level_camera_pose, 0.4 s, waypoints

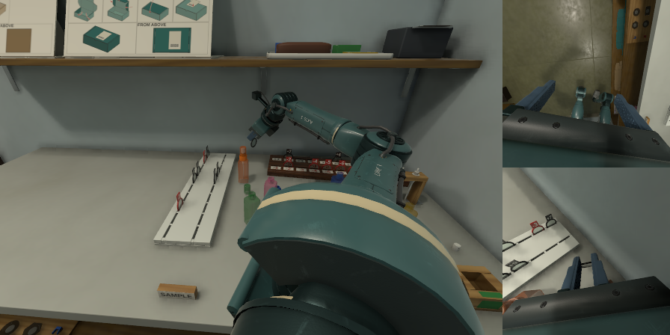R 6 284 754, -44 68 59, 57 -30 77, 19. L -518 160 -53, 0 100 0, 39 0 92, 110. Base. Head -67 29. Camera 407, 0 49 87, 100 0 0
R501571439456568559557470577019 L371540237500600500539500592110 B500500500 E500500

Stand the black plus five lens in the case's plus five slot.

R530571435477571567587484547016
